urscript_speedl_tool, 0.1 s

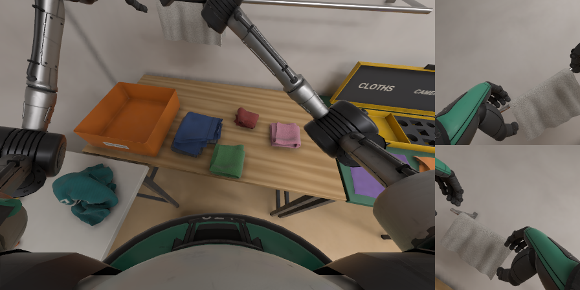R -20 140 551, -10 70 71, 5 -71 71, 47, tips 15 16 124, 21 78 125, 4 78 125, -13 79 122, -28 80 109. L -216 118 597, 29 69 67, -15 72 -68, 46, tips 15 -16 124, 21 -77 125, 4 -78 125, -13 -78 122, -27 -80 109. Base. Head 0 54. Camera 570, 0 84 54, 100 0 0

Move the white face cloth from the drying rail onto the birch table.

speedl(in_tool([-0.010, 0.098, 0.022, -0.09, -0.10, 0.12]), a=5) # right
rq_move(131) # right
set_thumb([0.000, 0.000, 0.000]) # right
set_index([0.000, 0.000, 0.000]) # right
set_middle([0.000, 0.000, 0.000]) # right
set_ring([0.000, 0.000, 0.000]) # right
set_little([0.000, 0.000, 0.000]) # right
speedl(in_tool([-0.004, -0.065, 0.033, 0.08, -0.03, 0.06]), a=5) # left
rq_move(133) # left
set_thumb([0.000, 0.000, 0.000]) # left
set_index([0.000, 0.000, 0.000]) # left
set_middle([0.000, 0.000, 0.000]) # left
set_ring([0.000, 0.000, 0.000]) # left
set_little([0.000, 0.000, 0.000]) # left
set_base([0.000, 0.000, 0.00])
set_head([0.00, 0.00])
